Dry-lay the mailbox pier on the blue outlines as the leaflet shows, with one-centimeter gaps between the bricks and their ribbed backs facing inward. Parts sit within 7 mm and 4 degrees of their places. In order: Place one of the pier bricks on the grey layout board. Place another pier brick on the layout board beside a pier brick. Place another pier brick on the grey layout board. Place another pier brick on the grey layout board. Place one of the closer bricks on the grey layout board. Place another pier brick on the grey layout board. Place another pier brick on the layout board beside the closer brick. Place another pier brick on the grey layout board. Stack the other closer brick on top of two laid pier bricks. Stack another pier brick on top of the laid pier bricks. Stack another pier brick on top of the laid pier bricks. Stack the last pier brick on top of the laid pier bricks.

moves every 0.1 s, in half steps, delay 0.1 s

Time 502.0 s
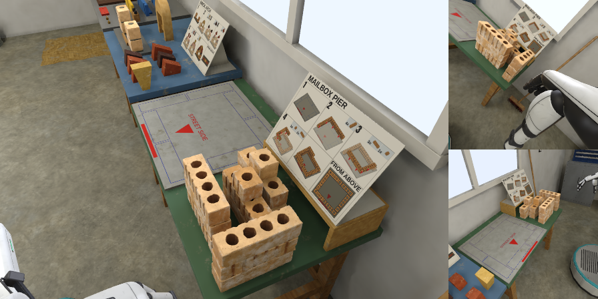C542 R451677313500600500583500556136t521485675i530648677m506649678r482650673l460647646e348562333

hold
Ri499500500m500498500
Ri497500500m500473498r500485502l500497502
Ri494500500m501437479r501441491l502469509
Ri493500499m502425446r502418458l509424494
Rm503449441r503434425l510416453
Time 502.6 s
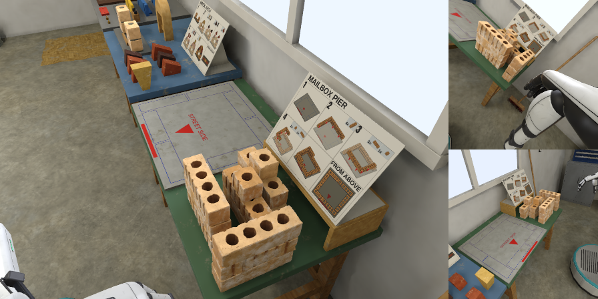C542 R451677313500600500583500556116t521484675i525648677m506596663r483602668l462622654e348562333

Rm502481461r502473443l505453435
Rr501495475l502490452
R499500502m500499492l500501485
Rm500500493r501500497l501500497
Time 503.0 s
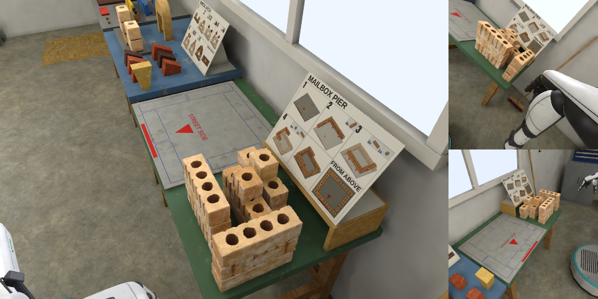C542 R451677313500600500583500556097t521484675i522643678m509562611r485556601l470555588e348562333

Rr501500497l501500497 B501501500
Rr500500497l501500497 B504505499
Rr500500497l500500498 B509511497
B514517496
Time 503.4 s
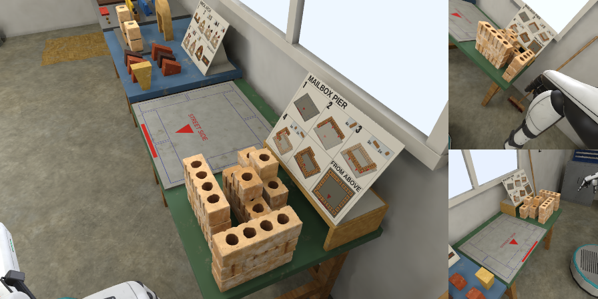C542 R451677315500600500583500556097t521484675i522643678m509562605r486556597l470555586e348562336

Rr500501498 B518522495
Rr500501498 B522527494
B526531493
B530535492
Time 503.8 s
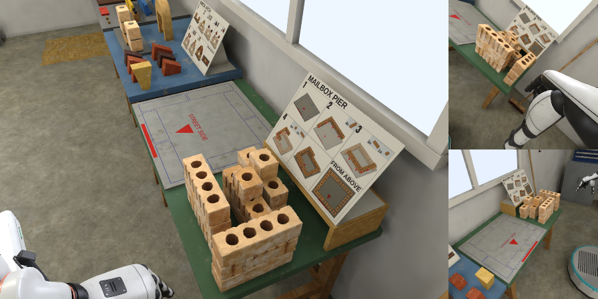C542 R452677326500600500584500554097t521484675i522643678m509562605r486557594l470555585e350562350

B533540491
B537544490
B539547490
B541549489
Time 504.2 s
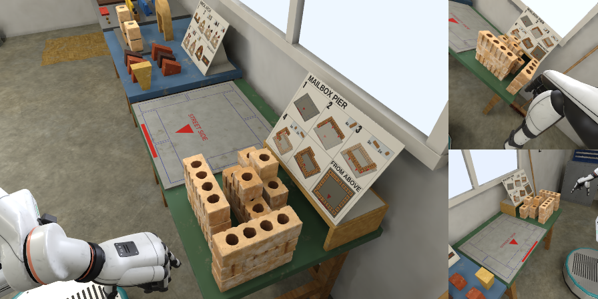C542 R455677346500600500585500552097t521484675i522643678m509562605r486557594l470555585e353562374

B543551488
B544552489
B546554488
B547555487
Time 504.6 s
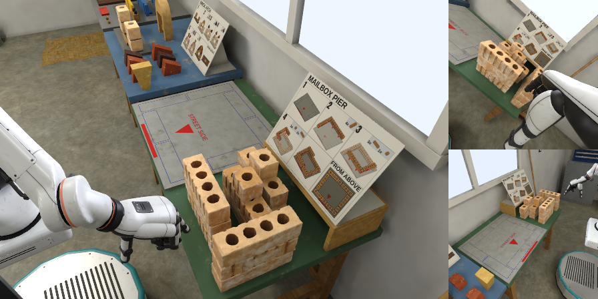C542 R459677370500600500587500549097t521484675i522643678m509562605r486557594l470555585e358562403

B546555487
B545555488
B545555488
B544552489
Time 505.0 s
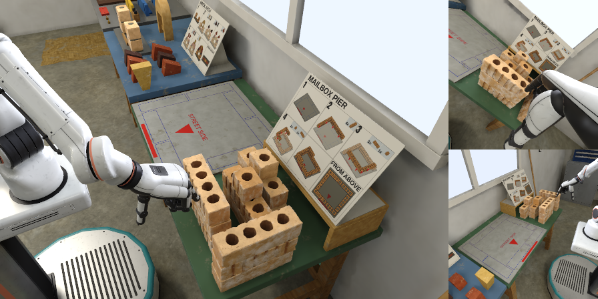C542 R464677397500600500589500546097t521484675i522643678m509562605r486557594l470555585e364562432

B543550489
B540547489
B537544490
B533540491
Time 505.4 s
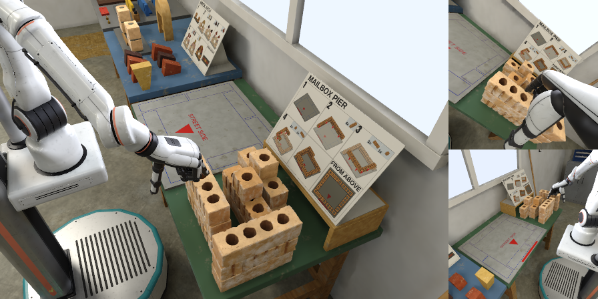C542 R469677420500600500591500542097t521484675i522643678m509562605r486557594l470555585e371562458

B531537492
B527532493
B523528493
B518523495
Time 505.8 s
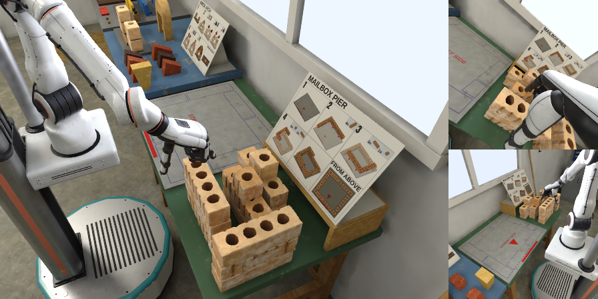C542 R474677437500600499592500540097t521484675i522643678m509562605r486557594l470555585e376562476

B515518496
B511513497
B506507498
hold
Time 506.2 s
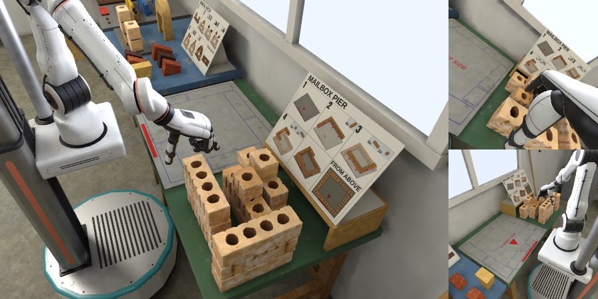C542 R476677444500600499592500539097t521484675i522643678m509562605r486557594l470555585e378562484

hold
R509500484t500501500i499500500
R523500469498500499500t500505501i500497500
R536500452t500508501
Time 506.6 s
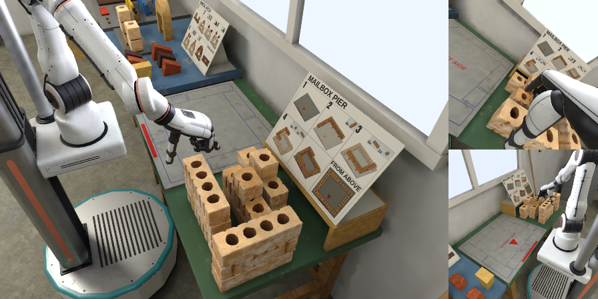C542 R477677442500600499592500539095t522485675i521643678m509562605r486557594l470555585e380562481

R546500437497500498500t500509502i500497501r500500499l500501499
R552500426497500498500t500503500i500501500
R556498420496500499500
R559498417494500498500i500500499l500500501
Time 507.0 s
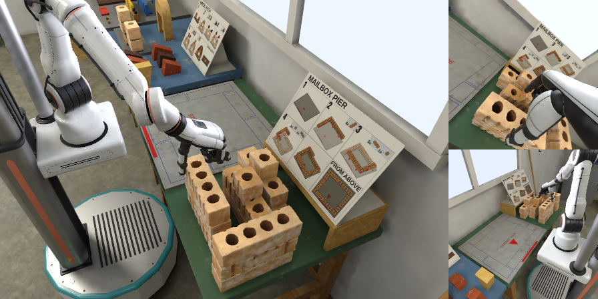C542 R488677427501600498592500539085t522494677i521638679m509562605r486557593l470556584e392567470

R560500418495500496500r500500501
R560500418495500496500i500506498
R559498417494500495500
R558498418
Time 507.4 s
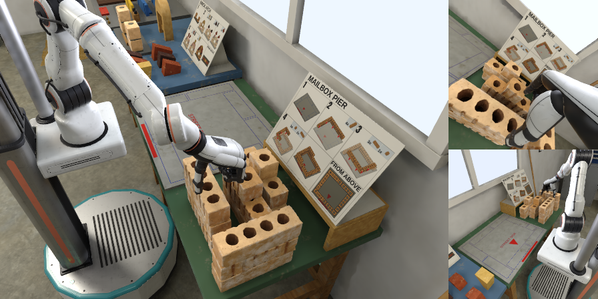C542 R501678409501600496592501540084t522493676i522634680m509562605r486557594l469556585e404575458

R559500419494500495500
R555502426
R547502436495500496500
R539504447496500495500
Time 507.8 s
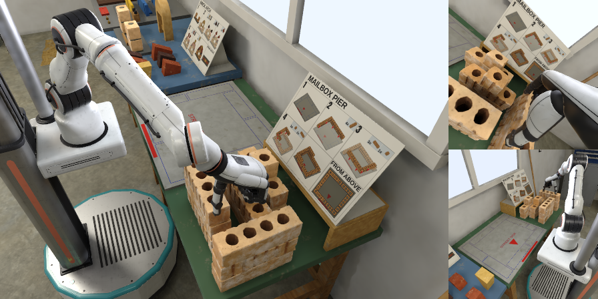C542 R513678391502600493592501540084t522493676i522634680m509562605r486557594l469556585e414588446

R532504457496500495500
R523506469
R514506481497500498500
R507504490
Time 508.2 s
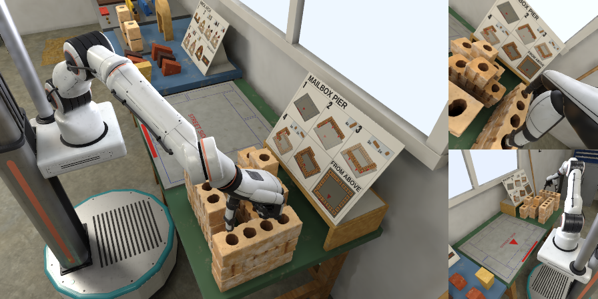C542 R520680382504600492591500541084t522493676i522634680m509562605r486557594l469556585e418596441

R504500495
hold
hold
hold
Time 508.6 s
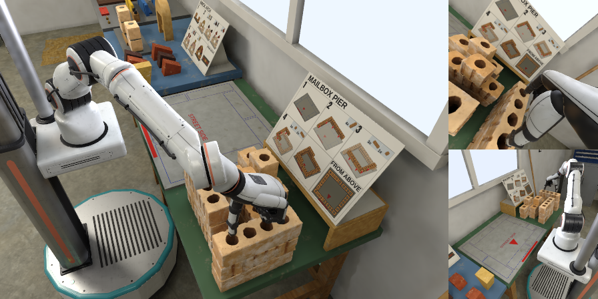C542 R521681381504600491591500541084t522493676i522634680m509562605r486557594l469556585e418596441

hold
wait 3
R498496503
hold
hold
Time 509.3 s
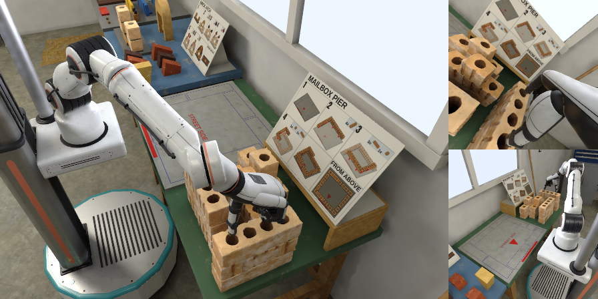C542 R521680381504599491591500541084t522493676i522634680m509562605r486557594l469556585e418596441

hold
Rt500498500i500508498
hold
hold
hold
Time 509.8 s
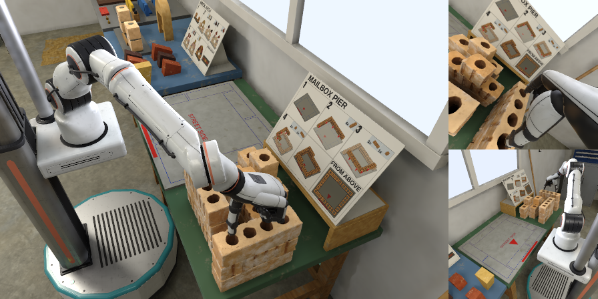C542 R521680381504599491591500541088t522491676i522640679m509562605r486557594l469556585e418596441

hold
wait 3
R499516502t500507500i500497499
R502532501i500492499
R500534503t500506500i500498499
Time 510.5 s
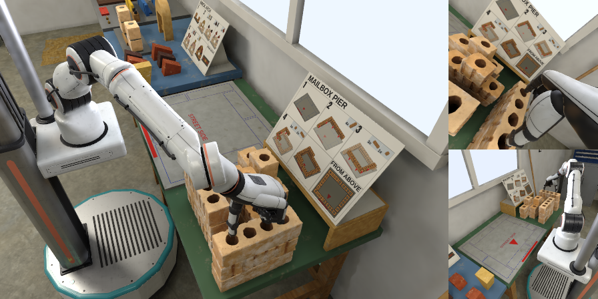C542 R521684381504600491591500541080t522497676i522635678m509562605r486557594l469556585e419597440

R499522502497502500500t500503500i500498499
R497516500
R499516502500500500500t500503501i500498501
R497520500t500508501i500495501m500500498r500500498l501500498
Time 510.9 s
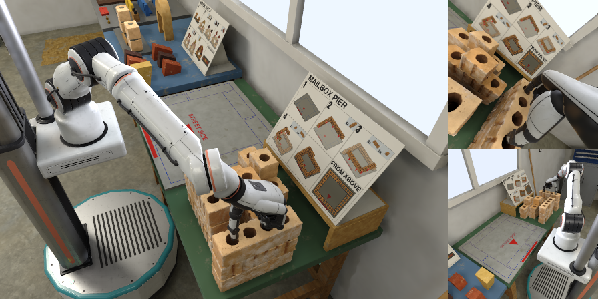C542 R521688381504599490592501540082t521496676i522636677m509562605r486557594l469556585e419598440

R497520500t501508501m500500495r500500496l501500496
Rt501512501i500491501r500500496
Rt501513502i500489502m500500495r500500496l501501496
Rt501511502i500491502m500500496r500500496l501501496
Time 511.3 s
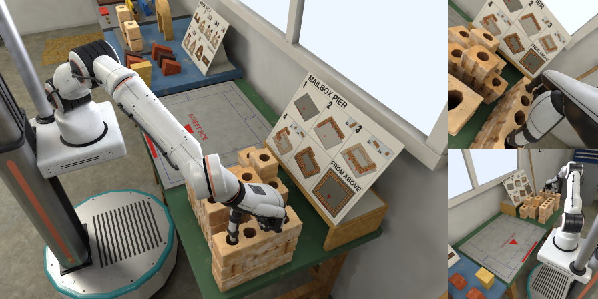C542 R521690381504599490592500540081t521497676i521636677m509562600r486557589l470556581e420598440

Rt500510501i500492501m500500496r500500496
Rt501513501i501489501m500500496r499501496l500500497
Rt501517501i501484502m500501497l500501498
Rt501518501r499502498
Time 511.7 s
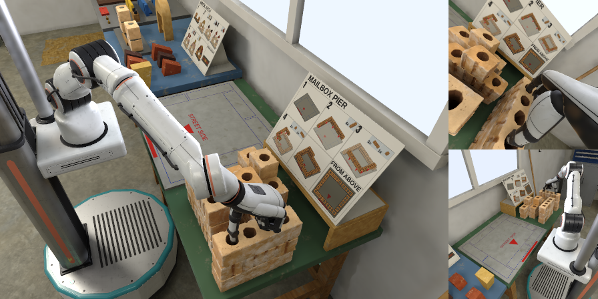C542 R521690381504599490592500540081t521497676i522636677m509563594r486558584l470558576e420598440

Rt501519501i500483502
Rt501520502i500481502
hold
Rt501522501i501479502r500501499
Rt501523501i501478502l500500499
Rt501525501i501477502m500500499r500501499
hold
Rt501527501i501475502m500500498r500501499l501500499
hold
Rt501529501i501473502r500501498l500501499
hold
Rt502531501i501471502m500501498l500501499
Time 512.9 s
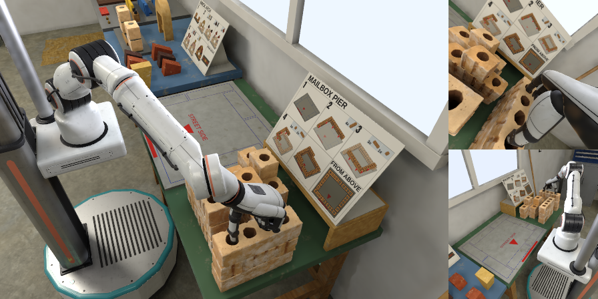C542 R521690381504599490592500540080t521498676i521636678m509563592r486560581l469559574e420598440

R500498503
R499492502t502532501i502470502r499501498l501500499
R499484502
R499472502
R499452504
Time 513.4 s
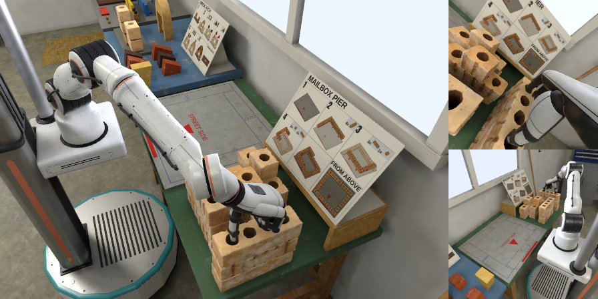C542 R521689381504600491592500540080t522498676i522636678m509564590r485561580l469559573e419598440

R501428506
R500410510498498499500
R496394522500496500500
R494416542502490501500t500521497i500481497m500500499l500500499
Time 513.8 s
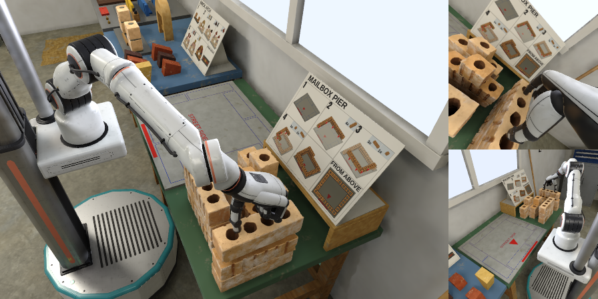C542 R521674383505599490591500541041t523524678i523609680m509564590r485561580l469559573e417593443

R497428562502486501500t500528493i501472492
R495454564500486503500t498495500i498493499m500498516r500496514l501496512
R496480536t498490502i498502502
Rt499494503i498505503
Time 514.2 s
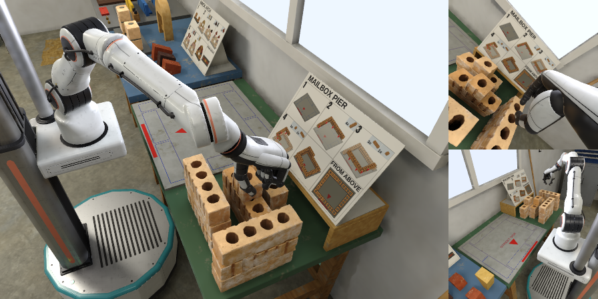C542 R521659394506599489587500549017t522538675i522592677m509561599r486557588l469556579e415586449

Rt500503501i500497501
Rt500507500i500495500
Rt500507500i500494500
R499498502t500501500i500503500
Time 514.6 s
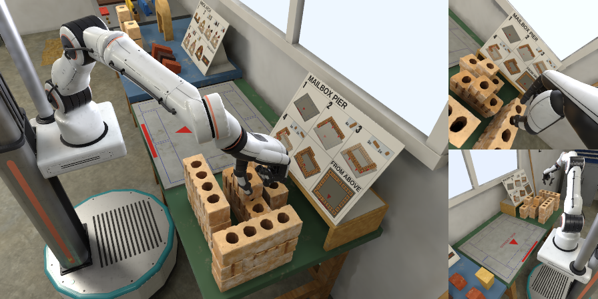C542 R521660394505599490587500549016t521539677i522591678m509562605r485557593l469555584e415587449

R499494502t500493500i500510500
R499490502t500487500i500515500
R497490500t500484500i499517500
R496490502t500483500i499517500
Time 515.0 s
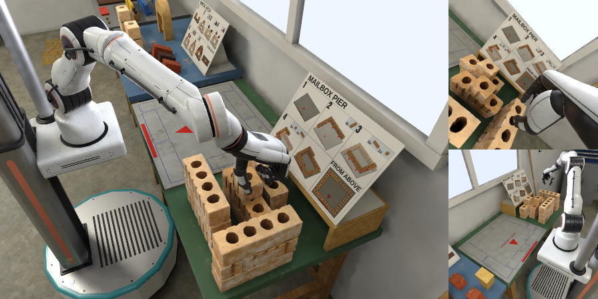C542 R521659394505599491587500549030t521531677i522602679m509562605r485557593l469555584e415587449

Rt500483500i500517500
R499496502t500483500i500516500
R499498502t500483500i500516500
Rt500483499i500516499
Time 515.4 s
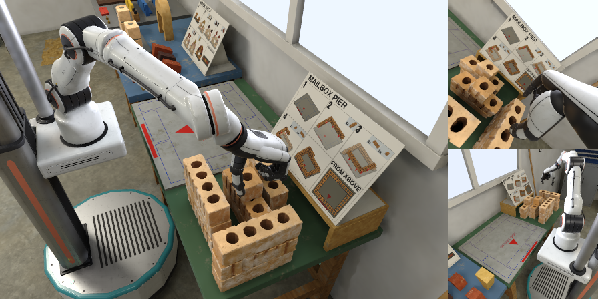C542 R521658394505599491587500549064t521508677i521625679m509562605r485557593l469555584e415587449

Rt500487499i500512499
Rt500493500
hold
hold
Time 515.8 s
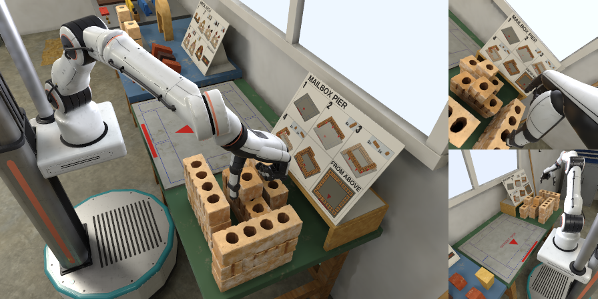C542 R521658394505599491587500549087t521492676i521640678m509562605r485557593l469555584e415587449

hold
hold
R498510493498502499500
R497524483498504499500
R499540474500506500500
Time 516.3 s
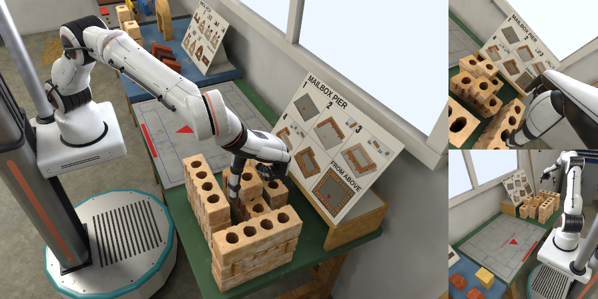C542 R521660393505599490588501548087t521493677i521640678m509562605r485557593l469555584e415588448

R498548469500508500500
R498552466500510500500
R497550470500508497500
R498544476500506497500
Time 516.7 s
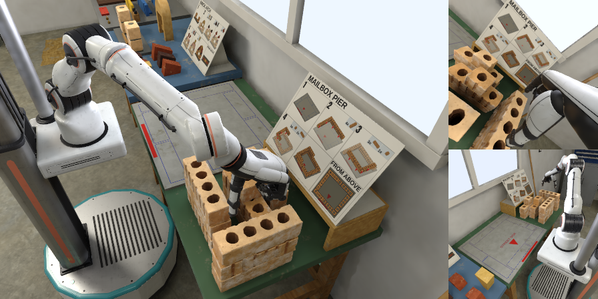C542 R521671386504599491591501542087t521493677i521640678m509562605r485557593l469555584e417592444

R499538482498506499500
R498528489
R496518495
R497508498
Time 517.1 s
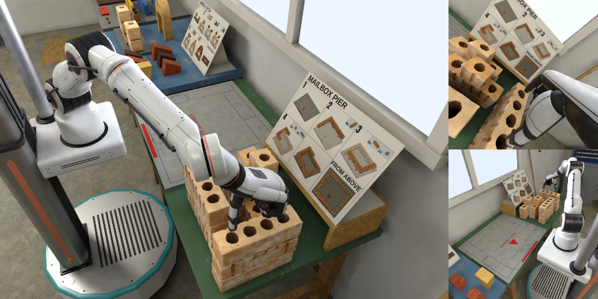C542 R521679382504599490592500540087t521493677i521640678m509562605r485557593l469555584e418595442

R498504499
hold
hold
hold
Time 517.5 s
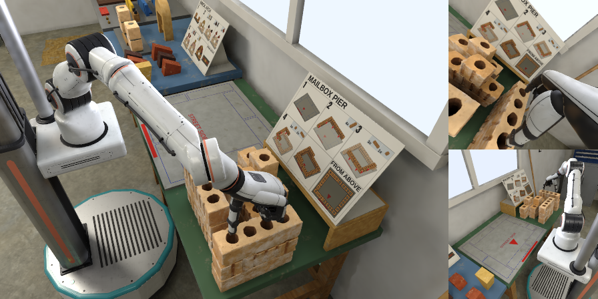C542 R521680382504599490592500540087t521493677i521640678m509562605r485557593l469555584e418595442

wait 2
R500516503500502500500t500504500i500494500
R503534502502502501500
R502536504t500504500i500497500
R500524503t500503500i500497500m500500499
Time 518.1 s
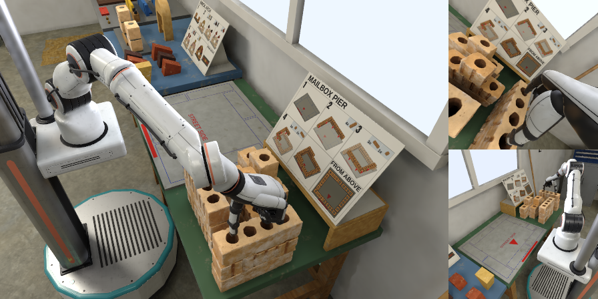C542 R521685382503600491592501539080t521497677i521634678m509562605r485557593l469555584e419597441

R499516502t500501500i500500501m500499500
R497518500t500502500m500500501
R497520500i500499500m500500501
R499514502t500505501i500496500m500500499
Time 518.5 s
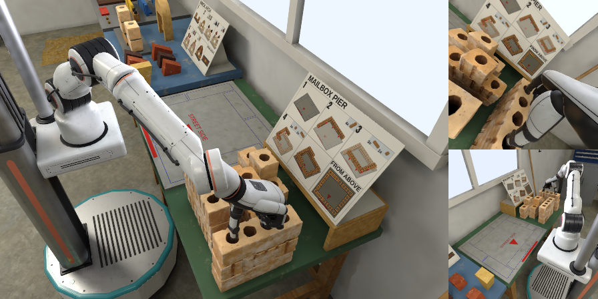C542 R521689382503600491592501539083t521495676i521637678m509562606r485557593l469555584e420598440

R498506503t501509501i501492501m500500496r500501497l501501498
Rt501512502i501489502m500499495r500500496l501501496
Rt501510502i501491502m500500495r500500496
Rt501508501i501493501m500500495r500500496l501501496
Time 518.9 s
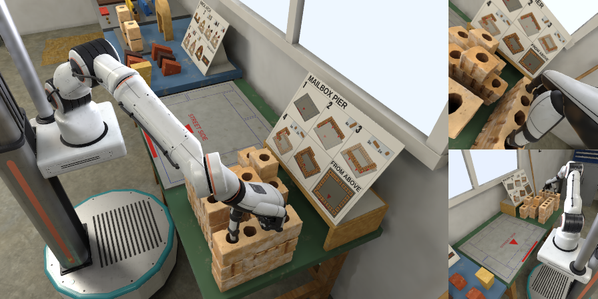C542 R521690382504599491592500539081t521496676i521636678m509561601r486557590l470556581e420598440

Rt501511501i501490501m500500496r500501496l501501497
Rt501519502i501481502m500500496r500501496l500501497
Rt501529502i501472502m500500496r500501496l500501497
Rt501530502i501471502m500500496r500501496l500501497
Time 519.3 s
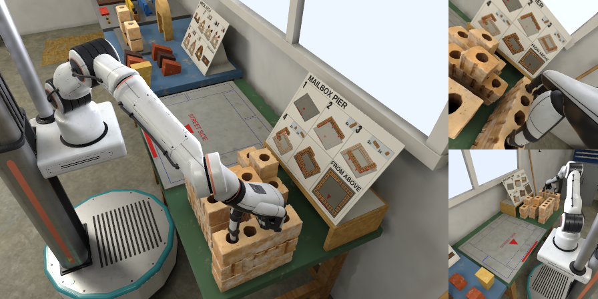C542 R521690382504599491592500539081t521496676i521635678m509562595r486558585l470557577e420598440

Rt502530501m500501496r500501496l500501497
Rr500501497l500501497
Ri502471501m500502498r500502498
hold
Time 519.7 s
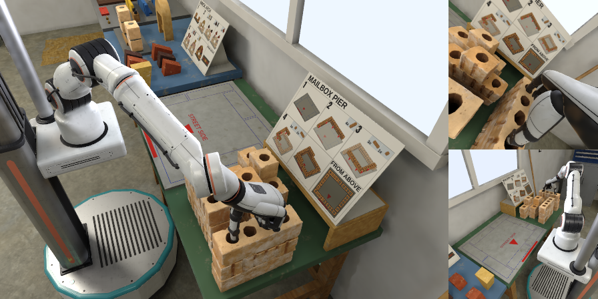C542 R521690382504599491592500539081t521497676i521635678m509563591r486560580l469559573e420598440

hold
R499496502
R498490503
R498484503
R498478503
R499470502
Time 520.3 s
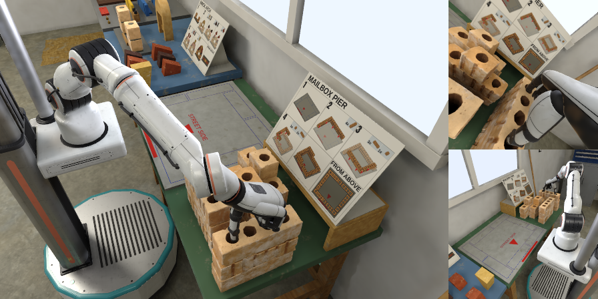C542 R521690382503600491592500539081t522497676i522634678m509564590r486560580l469559572e419597441

R500464500
R500466500
R499476502
hold
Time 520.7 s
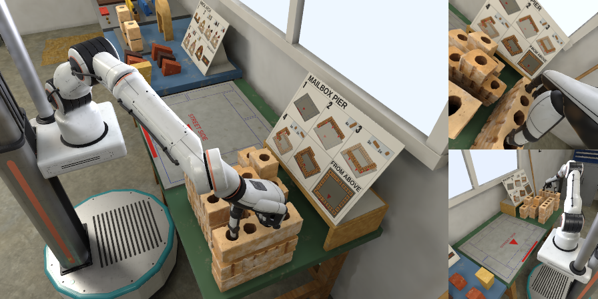C542 R521687382504600491592500539081t523496676i522634678m509564590r486560580l469559572e419597441

hold
hold
R496476502
R498466503
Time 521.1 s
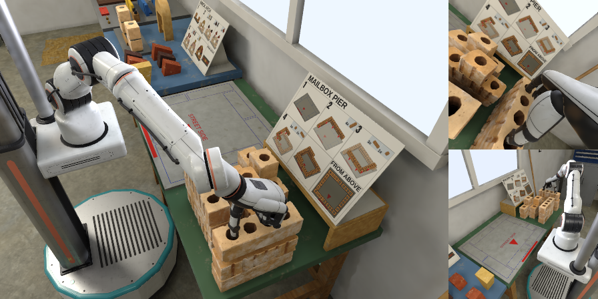C542 R522686382503600491592500539081t523496677i522634678m509564590r486560580l469559572e419596441

R496454505
R496438509500498500500
R497430518500496500500
R498428526500494500500
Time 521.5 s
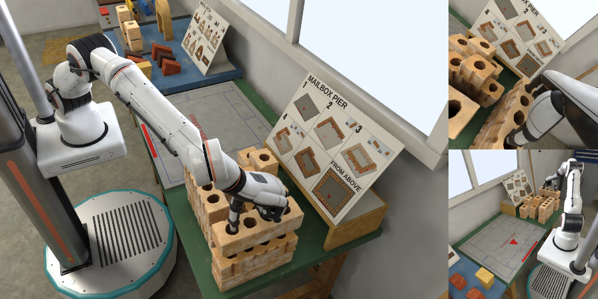C542 R521678383504600491592500540081t523496676i522634678m509564590r486560580l469559572e417593443

R496436542500492500500
R496440559500488500500
R496444579500484500500
R494452592500480503500
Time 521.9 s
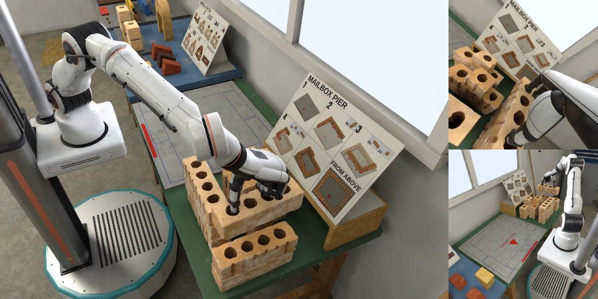C542 R521666394505599490589500546081t523496677i522634678m509564590r486560580l469559572e415586450

R493464604502478501500
R493474607502478501500
R494482610502478501500
R494488612502476501500
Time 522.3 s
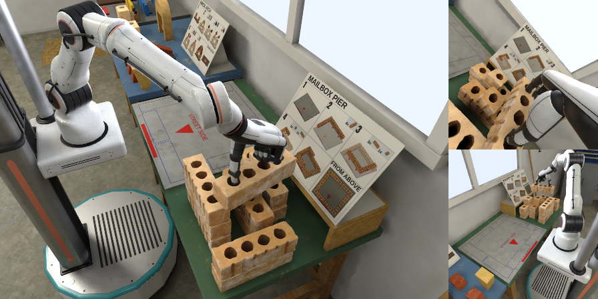C542 R521662416506599491580501560081t523496676i522634678m509564590r486560580l469559572e411578460

R493492614502476501500
R494492612502476501500
R494492612504476501500
R493492614504476501500
